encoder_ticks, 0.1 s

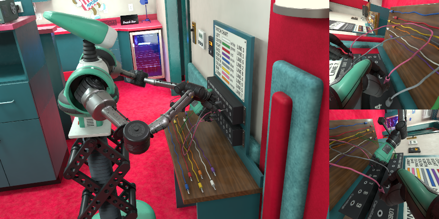R joints 53 51 -46 106 76 -52 -65, 567 -137 1050, 67 0 -74, -1 100 0, 2, tips 15 35 124, 16 59 126, 7 45 65, -10 42 57, -21 41 52. L joints 53 33 -64 95 52 -40 -49, 566 1 935, 67 -1 -74, 2 100 0, 2, tips 16 -35 124, 16 -59 126, 7 -45 64, -10 -42 57, -21 -41 52. Torso joints 317. Base. Camera 217 -1347 1638, 8 91 -41, 99 -13 -8
2655,2630,1520,3249,2908,1454,1314,2,15,35,124,16,59,126,7,45,65,-10,42,57,-21,41,52,2657,2423,1315,3133,2643,1589,1486,2,16,-35,124,16,-59,126,7,-45,64,-10,-42,57,-21,-41,52,317,0,0,2048

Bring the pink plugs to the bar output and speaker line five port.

2664,2618,1518,3228,2915,1445,1305,0,16,43,122,17,51,124,7,45,64,-10,43,56,-21,41,52,2664,2416,1314,3115,2660,1592,1470,0,16,-41,122,17,-52,124,7,-45,64,-10,-42,57,-21,-41,52,317,0,0,2048
